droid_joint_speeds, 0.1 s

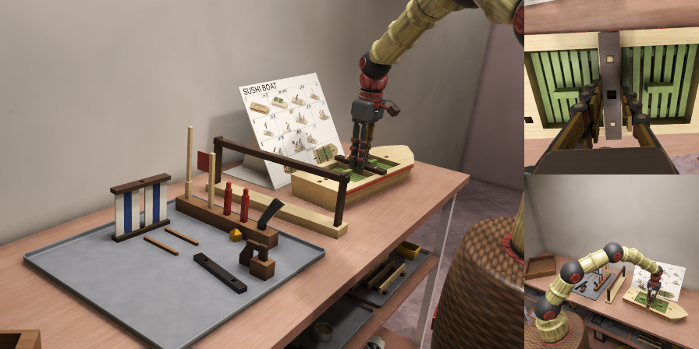R joints 46 41 24 63 0 51 -32, 533 -518 81, 0 0 -100, -25 -97 0, 25. Torso joints 249. Camera 133 919 562, 42 -84 -35, -88 -47 8

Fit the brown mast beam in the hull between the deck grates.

[0.00, 0.00, 0.00, 0.00, 0.00, 0.00, 0.00, 0.70, 0.000]
